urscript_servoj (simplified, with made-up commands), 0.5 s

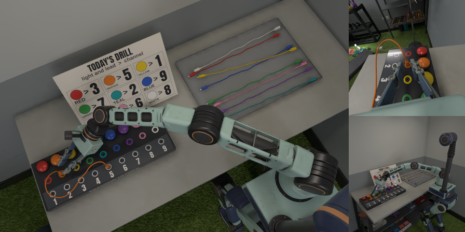R joints -41 72 13 45 50 43 89, 462 712 92, -15 79 -59, 98 19 1, 26. Torso joints 282. Base. Camera 91 437 1178, 31 -15 -94, -45 -89 -1
servoj([-0.7175, 1.2537, 0.2249, 0.7806, 0.8719, 0.7570, 1.5559])
rq_move(207)
set_torso([0.282])
set_base([0.000, 0.000, 0.0000])

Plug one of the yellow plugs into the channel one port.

servoj([-0.7152, 1.0218, 0.1864, 0.9186, 0.8379, 0.7993, 1.6791])
